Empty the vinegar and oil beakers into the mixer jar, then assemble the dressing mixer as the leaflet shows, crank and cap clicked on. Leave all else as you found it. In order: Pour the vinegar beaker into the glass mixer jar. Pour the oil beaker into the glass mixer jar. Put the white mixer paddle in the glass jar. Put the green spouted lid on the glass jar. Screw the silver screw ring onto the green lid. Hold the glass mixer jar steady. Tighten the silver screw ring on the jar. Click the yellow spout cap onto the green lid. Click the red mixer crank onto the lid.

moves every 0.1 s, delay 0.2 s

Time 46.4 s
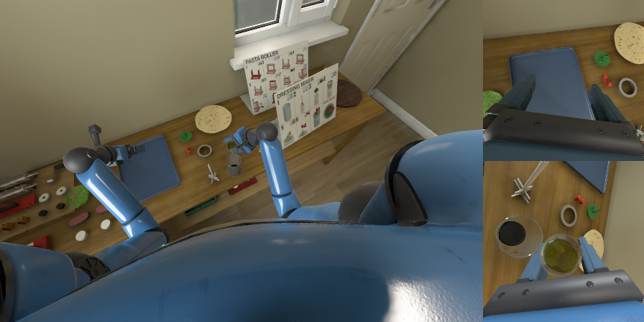C562 R483657353438574528439433542053e543652271 L381649344494577564600500510094e427649255

R496498499511490502500
R495498498511491503500
R496499498512492503500
R496498497512492503500
R497497497512492504500
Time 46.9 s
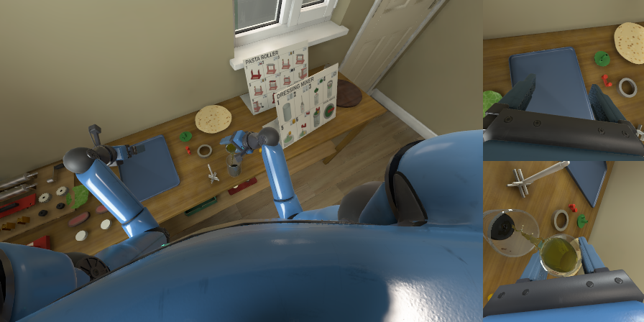C562 R480657352431565531436425515053e545652266 L381650344494577564600500510094e427649255

R497498497513493505500
R498498497513494505500
R499498497513494505500
R499498497513494506500
R498498496513495506500
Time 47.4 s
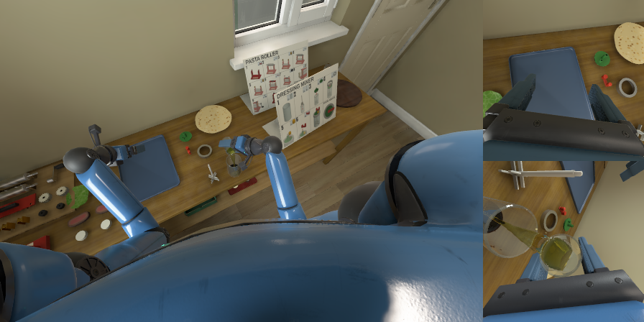C562 R479656351421551535443419488053e548652258 L381649344494577564600500510094e427649255

R499498495513495507500
R500498495514496508500
R501498495515497508500
R502498495516497508500
R502497495516497509500
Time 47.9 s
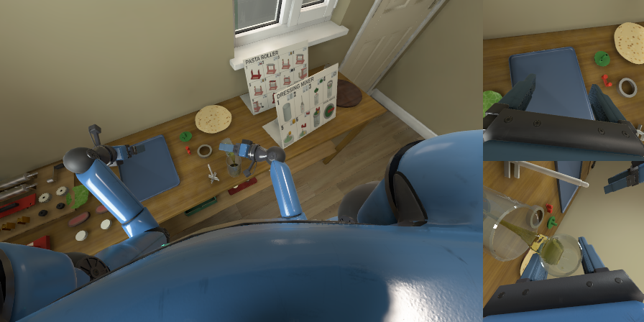C562 R478655348413530539456419462052e550652250 L381649344494577564600500510094e427649255

R502498495512498507500
hold
R500500499502500501500
hold
R500500500
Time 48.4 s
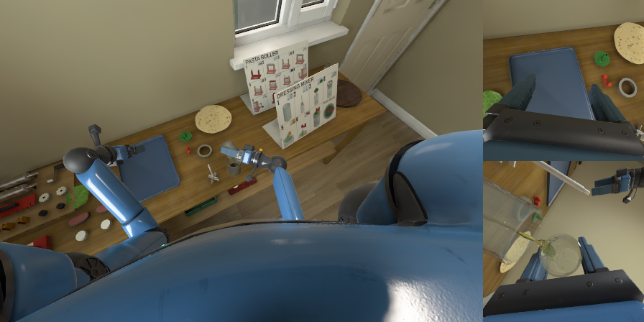C562 R479654347409514540465423447052e551651246 L381649344494577564600500510094e427649255

hold
hold
hold
hold
hold
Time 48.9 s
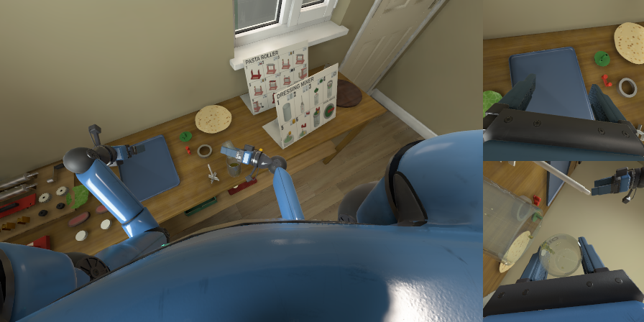C562 R479654347409514540465423447052e551651246 L381649344494577564600500510094e427649255

hold
hold
hold
hold
hold
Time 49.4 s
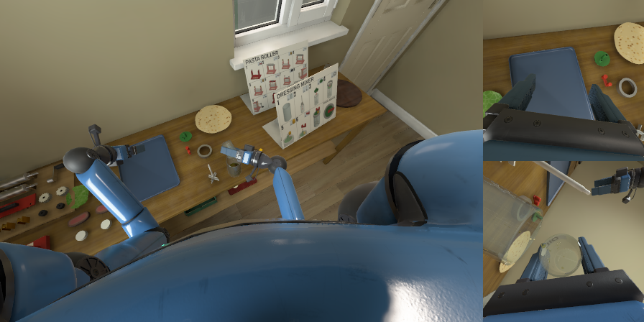C562 R479654347409514540465423447052e551651246 L381649344494577564600500510094e427649255

hold
hold
hold
R500499499
hold
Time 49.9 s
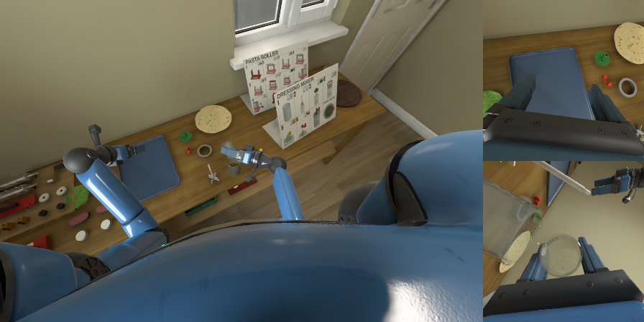C562 R479654347409514540465423447052e551651246 L381649344494577564600500510094e427649255

hold
hold
hold
hold
hold
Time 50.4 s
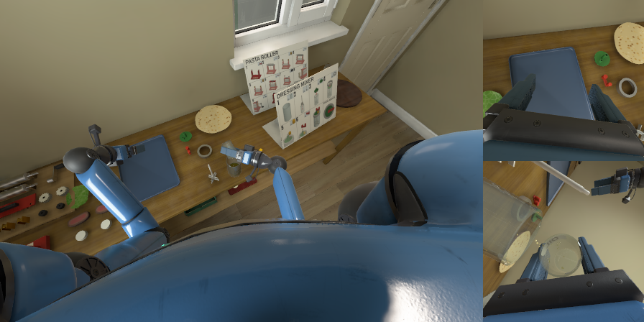C562 R479654347409514540465423447052e551651245 L381649344494577564600500510094e427649255

R499501502492501495500
R498502506482503491500
R499503508475506488500
R500503509470509485500
R504504509466513485500
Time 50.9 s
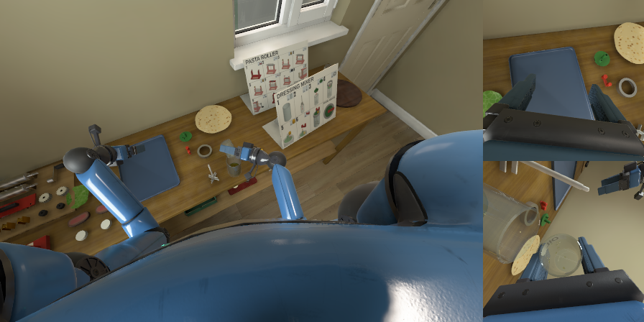C562 R479655349414533539454418467052e550652251 L381649344494577564600500510094e426649255

R508504509463519488500
R511504507462524491500
R514504504463528494500
R516503502465532498500
R517502500468534501500
